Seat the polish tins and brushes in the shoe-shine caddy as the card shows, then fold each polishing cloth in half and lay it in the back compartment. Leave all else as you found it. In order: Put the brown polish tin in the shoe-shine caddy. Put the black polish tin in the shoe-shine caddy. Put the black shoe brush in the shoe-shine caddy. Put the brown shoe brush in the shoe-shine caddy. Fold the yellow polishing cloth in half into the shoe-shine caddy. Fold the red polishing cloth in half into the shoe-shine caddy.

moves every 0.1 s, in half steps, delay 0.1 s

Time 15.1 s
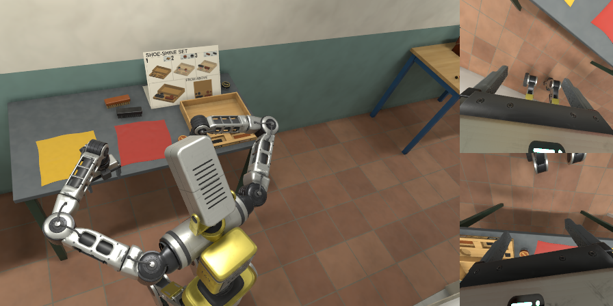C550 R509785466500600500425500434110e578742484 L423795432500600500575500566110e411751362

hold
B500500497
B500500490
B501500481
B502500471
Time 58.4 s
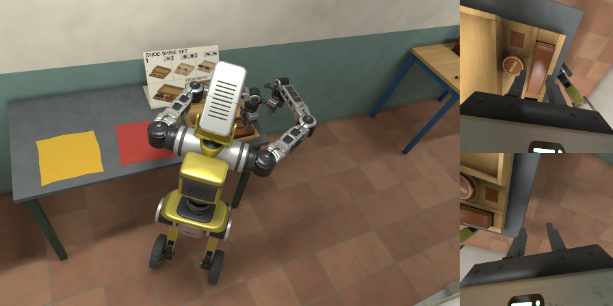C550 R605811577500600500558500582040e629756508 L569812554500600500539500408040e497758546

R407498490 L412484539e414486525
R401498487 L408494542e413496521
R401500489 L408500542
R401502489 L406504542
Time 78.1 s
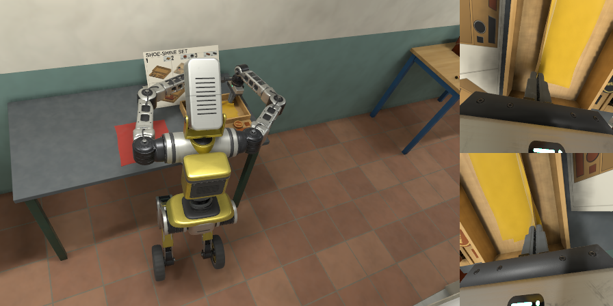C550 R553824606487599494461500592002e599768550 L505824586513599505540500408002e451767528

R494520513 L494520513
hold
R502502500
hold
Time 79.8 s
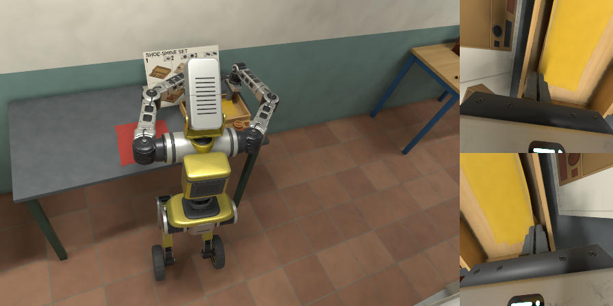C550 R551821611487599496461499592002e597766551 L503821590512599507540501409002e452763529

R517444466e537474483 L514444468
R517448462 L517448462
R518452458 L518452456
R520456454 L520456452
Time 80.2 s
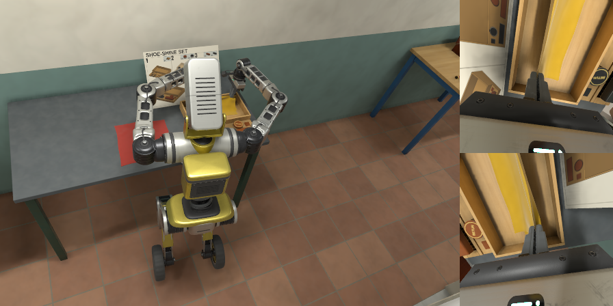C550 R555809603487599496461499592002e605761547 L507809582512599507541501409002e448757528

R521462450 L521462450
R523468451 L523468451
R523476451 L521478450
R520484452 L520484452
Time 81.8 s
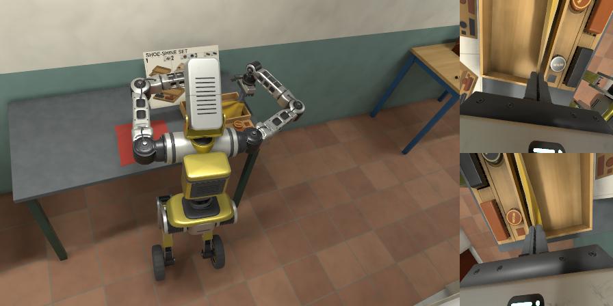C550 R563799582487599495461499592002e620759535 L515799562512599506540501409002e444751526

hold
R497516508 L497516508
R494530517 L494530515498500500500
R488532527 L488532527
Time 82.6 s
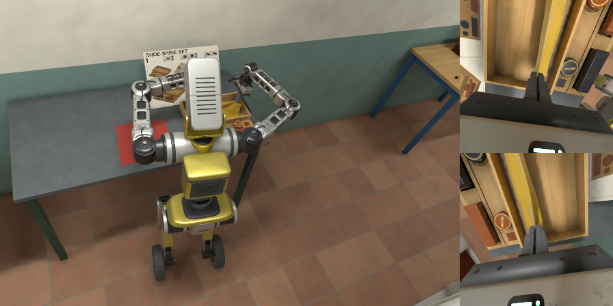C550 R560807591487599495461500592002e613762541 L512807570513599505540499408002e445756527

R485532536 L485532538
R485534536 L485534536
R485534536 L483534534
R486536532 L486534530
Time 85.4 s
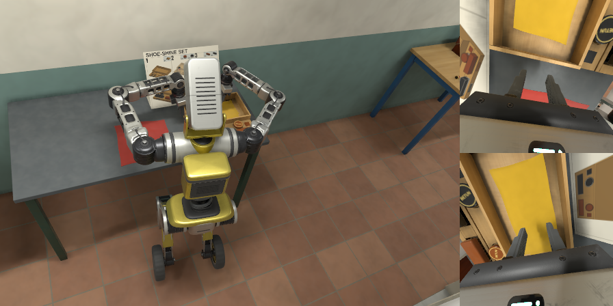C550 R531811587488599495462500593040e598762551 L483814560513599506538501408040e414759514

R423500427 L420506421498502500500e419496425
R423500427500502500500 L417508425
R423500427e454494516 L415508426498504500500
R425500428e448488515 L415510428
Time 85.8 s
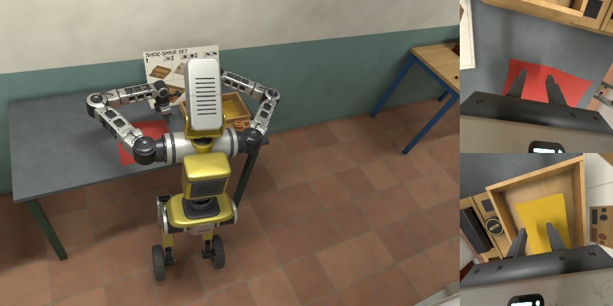C550 R515811571487599495464500593040e589762554 L466815543513599506537501407040e398759496

R425500428 L412510430
R425500428498502502500 L410510432500502502500
R423498427 L410510436500504502500
R423500427500502500500 L409512438
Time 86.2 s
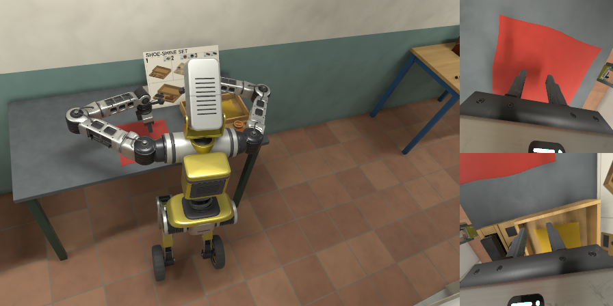C550 R500811558487599495464500593040e579760556 L449817530513599506536501407040e389761478

R423504427500502500500 L409512440498502500500
R425510428 L411510442
R429522430 L426508452500502500500
R432532435500502500500 L446506465
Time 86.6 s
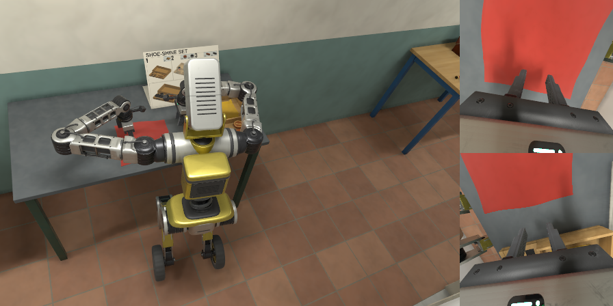C550 R482812540487599495465500594040e557761557 L427819516513599505534500406040e385763448

R446538449 L470504482
R462538465
R482524482500500502500 L500500500
R495508495
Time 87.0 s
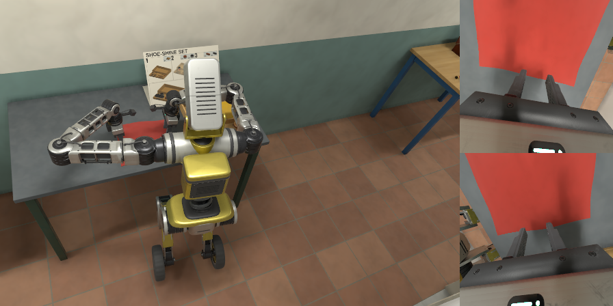C550 R471820530487599495466501594040e547764555 L422820512513599505534500406040e386763444

R500500500
hold
R500504500 L500504500
R500524502 L498524500
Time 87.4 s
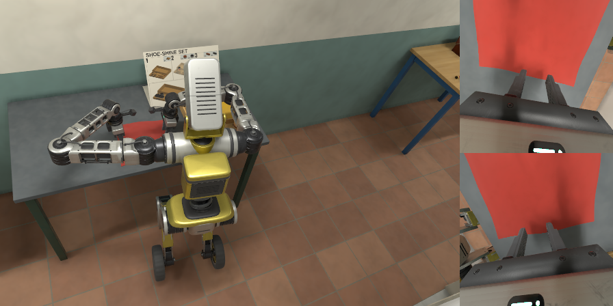C550 R471821530487599495466500594040e547764555 L422820512513599505534500406040e386763444

R502544502 L498544500498502500500
R502546500 L498546502
R502536502502502500500 L498538502
R500528500 L500530500
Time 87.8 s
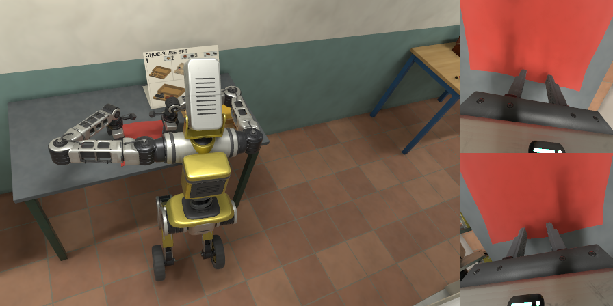C550 R471829530487599495467500594040e547769554 L422829513513599504533499406040e385764445

R500524500500500500500 L500524500
R500514500 L500514500
hold
hold
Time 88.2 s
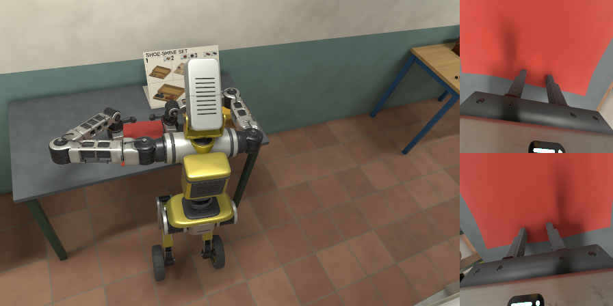C550 R471833530487599495467500594040e547771554 L422833513513599504533500406040e385765445

R500500500
hold
R500502500 L500502500
R500504500
R500506500 L500502500
R500508500 L500502500
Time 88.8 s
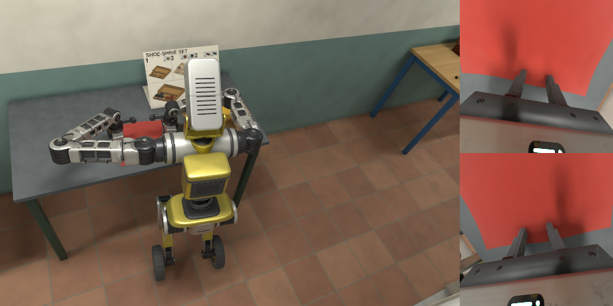C550 R471833530487599495467500594040e547771554 L422833512513599504533500406040e385765445

L500504500
R500506500
L500506500
R500506500500500500490 L500506500500500500490
R500506500500500500490 L500504500500498500490
R500506500500502500496 L500504500500498500490
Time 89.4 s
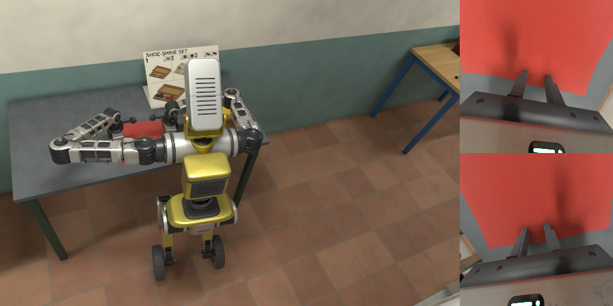C550 R471833530486599496467500594031e547771554 L422833512513599504533500406031e385765445

L500504500500498500496
R500506500500502500492 L500506500500498500490
hold
R500506502500500500494 L500506500500502500495
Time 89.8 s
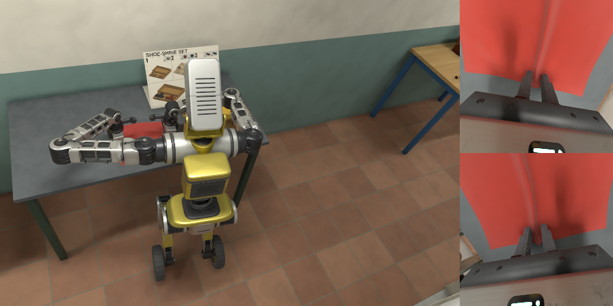C550 R471833530486599496468500595020e547771554 L422833512513599505534500406019e385765445

R500506502500498500500
R500506502500498500493 L500506500500502500492
R500506502500500500493 L500506502500500500492
R500506502500502500495 L500506500500498500495
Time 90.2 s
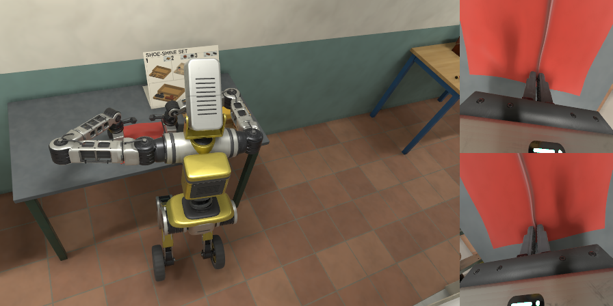C550 R471833530486599495467500594006e547771554 L422833512512599505533500406005e385765445

hold
L500506500
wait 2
R500504502 L500502500498500498500
R500500502 L500498500
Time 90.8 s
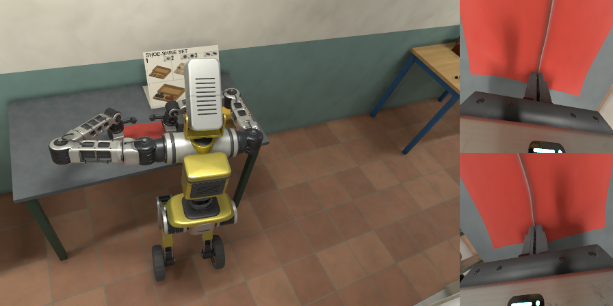C550 R471833530486599495468500595002e547771554 L422833513513599505534500406002e385765445

R500492502 L500492500
R500484502 L500484500
R500472500 L500472500
R500458500 L500458500
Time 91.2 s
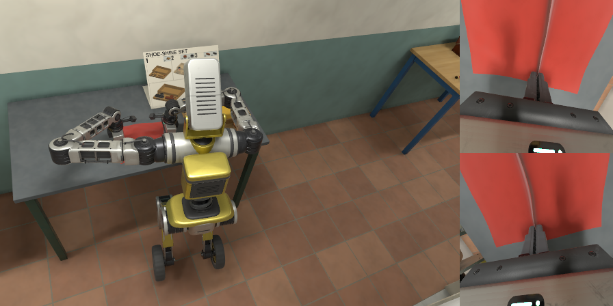C550 R471829530486599496468500595002e547769554 L422829513513599504534500406002e385765445

R500436500 L500436500
R500418500 L500418500
R500410500 L500412500
R500410500 L500412500
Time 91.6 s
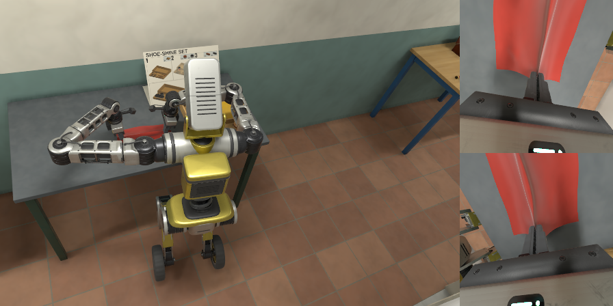C550 R471813530486599496468500595002e547761555 L422813512513599505534500406002e386763444

R500410500 L500410500498500500500
R502412500 L502412500
R515416508 L515416508
R530424516 L530424516e499474552
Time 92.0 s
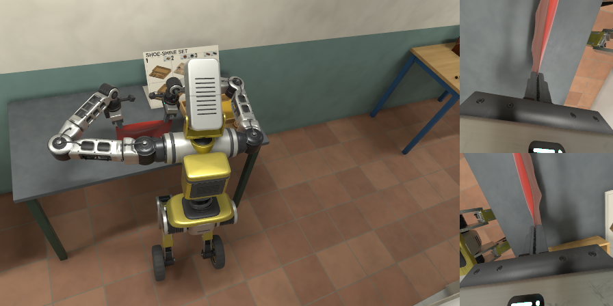C550 R471796530486599496468500595002e547753554 L422796513513599504534499406002e385761447

R554444531498498500500 L555444529
R573466542 L573464540
R585484547500498498500 L585484545500498500500
R586494550500498498500 L589494546
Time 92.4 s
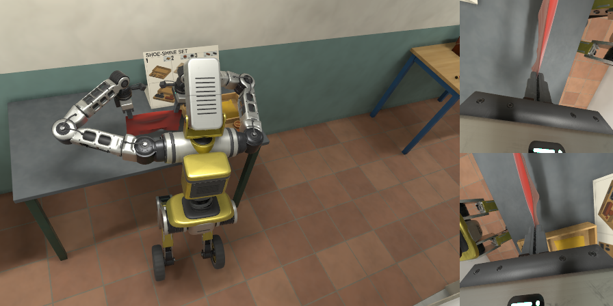C550 R487785539486599495467500594002e563748556 L437785521513599504535499406002e386754467

R587500548 L589500544500498498500e526478592
R586502550500498500500 L589502546500498498500e533476589
R586500550500496500500 L587500546500498500500e541474588
R588500550 L587500546500498500500
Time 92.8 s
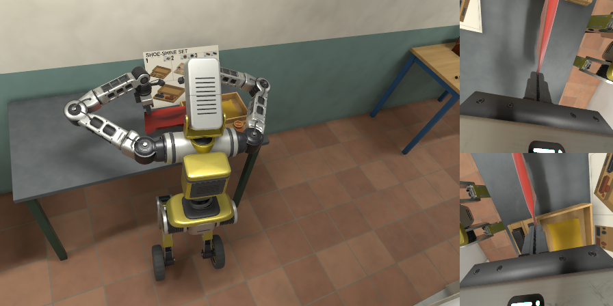C550 R505785549486599495465500594002e582752555 L457785530513599504536499407002e394749487

R589500548500498498500 L589500546
R587500548 L589500546502498498500
R586500550500498498500 L587502546502496498500
R586500550 L587502546
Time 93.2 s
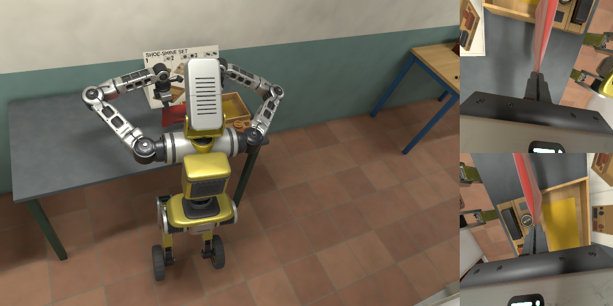C550 R524785560487599495464500593002e599755550 L476785540513599504538499407002e407746504

R586500550500498500500 L589500546500498500500e577482563
R586500550 L587500546500498500500e580480555
R586500550500498500500 L587500546
R587500548 L587500546502498498500
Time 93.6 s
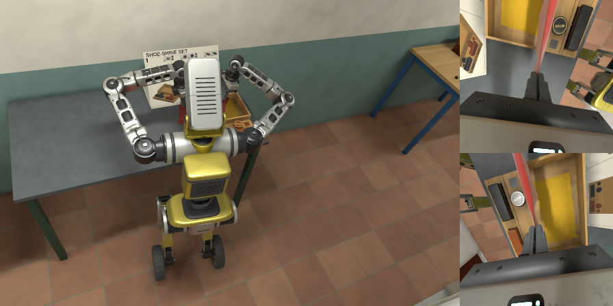C550 R541785569486599494463500593002e608757545 L493785549512599504539499408002e420743514

R587502548500498498500 L587500546
R581502545e529500476 L581500545500498500500
R566500537e520496483 L566500537500498500500
R549498527502498500500 L547500526
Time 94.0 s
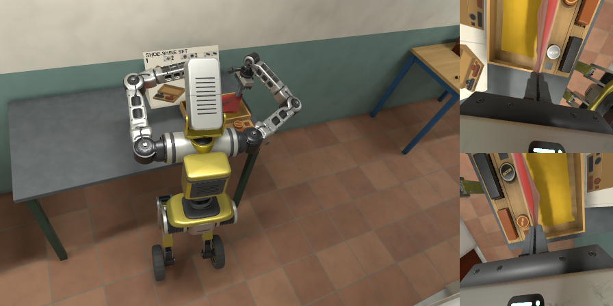C550 R560785580487599494461501592002e617758538 L513785559512599504540498408002e442742524

R526500514 L524500515
hold
R500500502500500498500
hold
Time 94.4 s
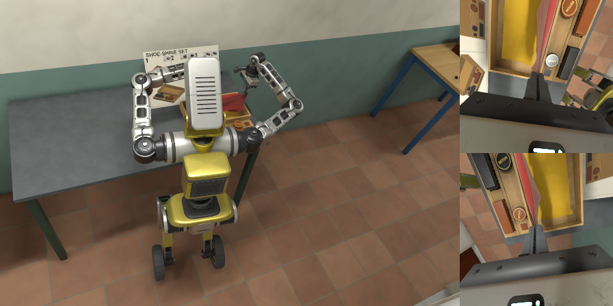C550 R564785582487599495460500592002e618758537 L516785561513599504540499408002e446742525

hold
R498524500 L500524500502500500500
R498550502 L498550502
R500562502 L497562504
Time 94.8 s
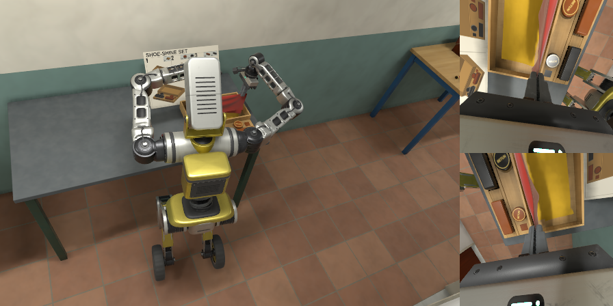C550 R564788582487599495461500592002e618759537 L516788561513599505540500408002e445743525

R497560506 L497560508
R492552517 L492552517
R486544530 L486542530e500516502
R483536538e477508521 L481536538
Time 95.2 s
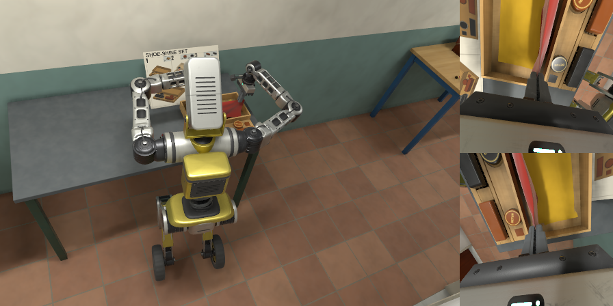C550 R562802585487599494460500592002e617764538 L514802565513599505540500408002e444750526

R483532540 L483532540
R482530542 L482532542
R482536542 L482534544
R482536542 L482536542
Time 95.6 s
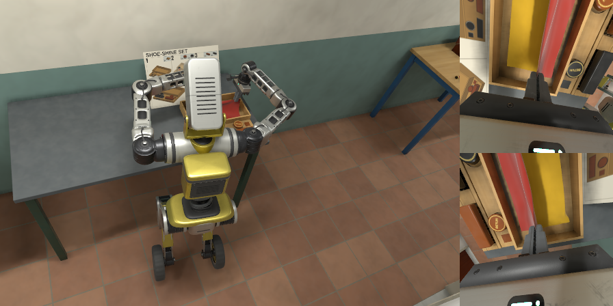C550 R558808593487599494460500592002e613765541 L511808572513599505540499408002e445754527

R483538540 L483538540
R483540536 L483540538
R485540534 L483540534
R488542531 L486540530
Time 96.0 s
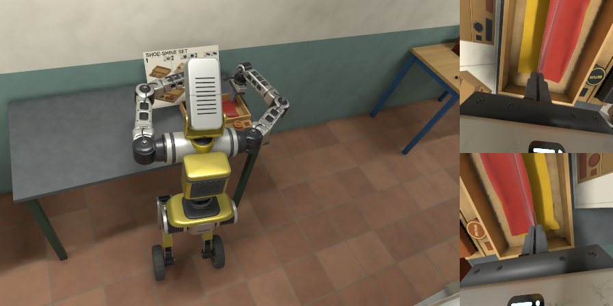C550 R555816602487599494460500592002e605768546 L507816581513599505540499408002e448759528

R488542527 L489542525
R491538521 L491540521
R494534517 L492536517
R497522510 L495520509
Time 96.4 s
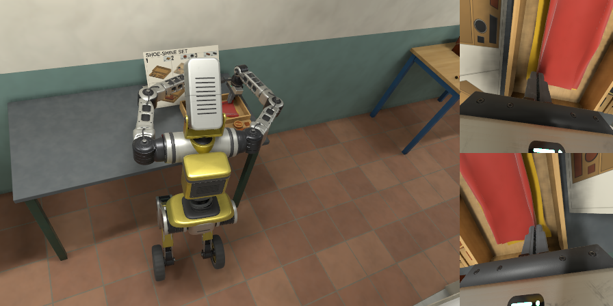C550 R553825607487599494460500592002e599771549 L505825586513599505540500408002e451765528

hold
L500500500
hold
R500500500498500500511 L500500500500500502511
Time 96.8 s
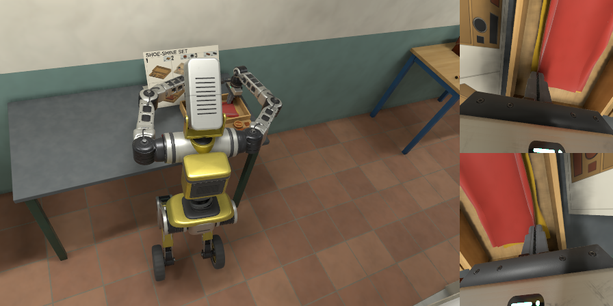C550 R552827608487599495460500592002e598772550 L504827587513599505540500408002e452766528

hold
hold
hold
R500496500 L500496500
R500476500 L500476500
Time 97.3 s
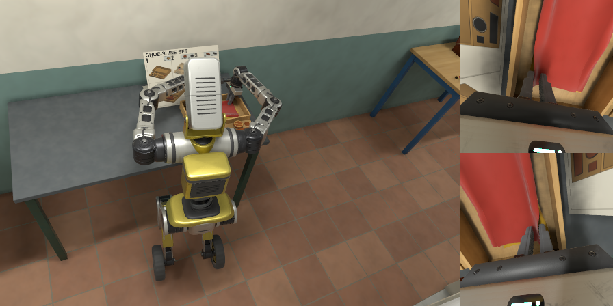C550 R552827608487599494460501592013e598772550 L504827587512599505540500408013e452766528

R500452500 L500452500e494470501
R501436496 L503436496e494460497
R505432491500500500540 L503434490500500500540e492460497
R513434479500500500540 L507436475500500500540
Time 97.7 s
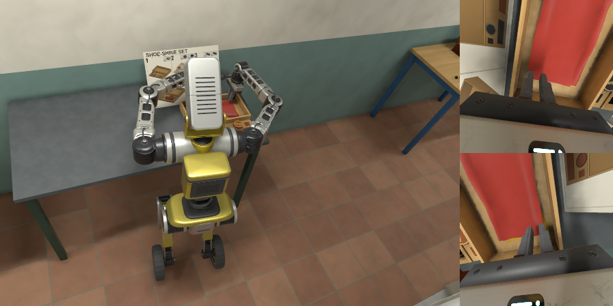C550 R552816607487599494460500592013e599767550 L505816586512599506540500408014e451759528

R523438465500500500540 L509438459500500500540
R531442450500500500517 L515440444500500500517
R538446438 L519446430
R541452433 L522452424
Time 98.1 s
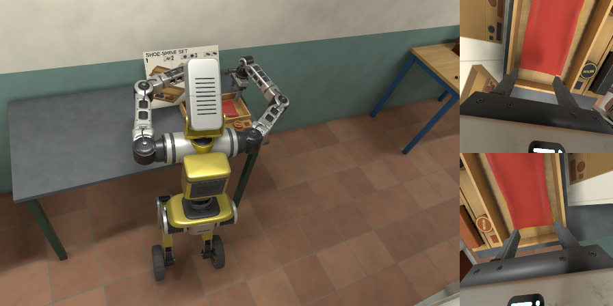C550 R558803599487599494461500592070e609763544 L507803577512599506540501408070e444751526

R539456435e552482460 L522456428
R531464446 L518464440
R524472459 L512474455
R513486479 L507486475
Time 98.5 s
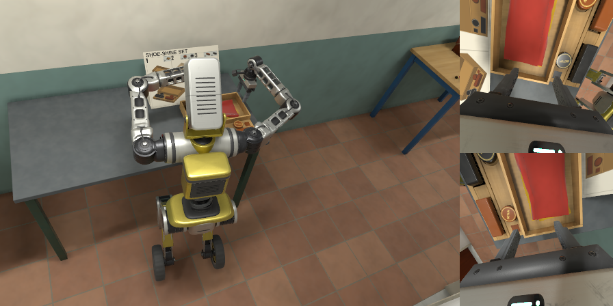C550 R565794586487599495461500592070e619761536 L511794562512599506540501408070e441746525

R505496495
hold
hold
hold
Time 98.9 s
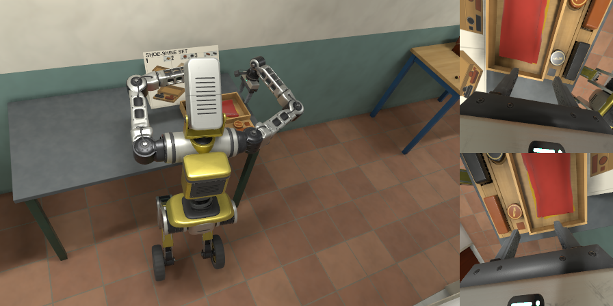C550 R567793584487599494461500592070e619760536 L512793560512599506540501408070e441746525

hold
R500500500
hold
hold
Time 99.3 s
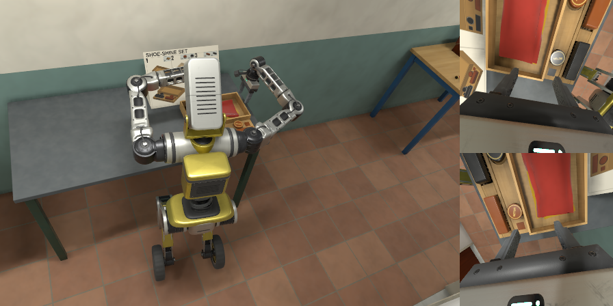C550 R567793584487599494461500592070e619760536 L512793560512599506540500408070e441746525

hold
hold
hold
hold
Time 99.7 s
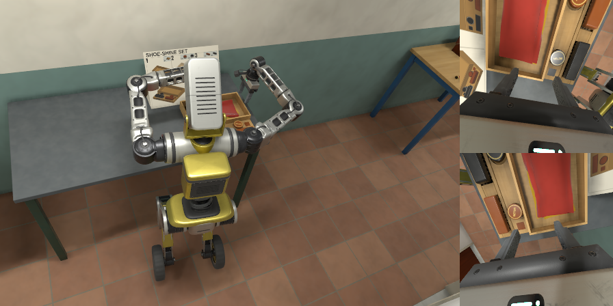C550 R567793584487599494461500592070e619760536 L512793560512599506540500408070e441746525

done
